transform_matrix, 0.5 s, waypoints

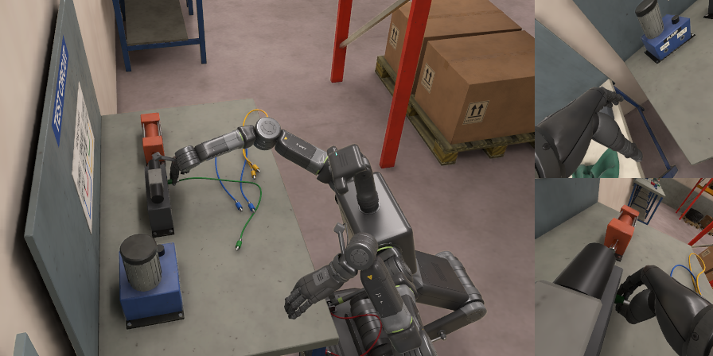R 693 -420 905, 27 -1 -96, -9 -100 -1, 11, tips 14 32 124, 23 58 126, 7 57 125, -10 43 56, -22 42 51. L 388 352 1116, 0 0 -100, -100 0 0, 96, tips 15 12 123, 21 -106 124, 4 -106 125, -13 -107 122, -28 -104 102. Base. Camera 677 1101 2264, -16 -72 -67, -98 21 1
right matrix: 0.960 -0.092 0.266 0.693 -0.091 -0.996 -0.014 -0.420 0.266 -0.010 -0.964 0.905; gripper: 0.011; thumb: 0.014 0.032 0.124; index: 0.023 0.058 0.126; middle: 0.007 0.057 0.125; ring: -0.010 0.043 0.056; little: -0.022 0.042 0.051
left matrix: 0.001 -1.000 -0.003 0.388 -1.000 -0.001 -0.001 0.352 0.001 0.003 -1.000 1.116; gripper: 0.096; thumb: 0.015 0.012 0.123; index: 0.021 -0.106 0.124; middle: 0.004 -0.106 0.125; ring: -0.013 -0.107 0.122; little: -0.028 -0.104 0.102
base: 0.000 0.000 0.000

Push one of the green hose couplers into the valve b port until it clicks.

right matrix: 0.959 -0.091 0.267 0.693 -0.091 -0.996 -0.014 -0.420 0.267 -0.011 -0.964 0.905; gripper: 0.022; thumb: 0.014 0.026 0.124; index: 0.023 0.066 0.126; middle: 0.007 0.066 0.125; ring: -0.010 0.042 0.057; little: -0.021 0.041 0.051
left matrix: 0.001 -1.000 -0.003 0.387 -1.000 -0.001 0.000 0.352 0.000 0.003 -1.000 1.115
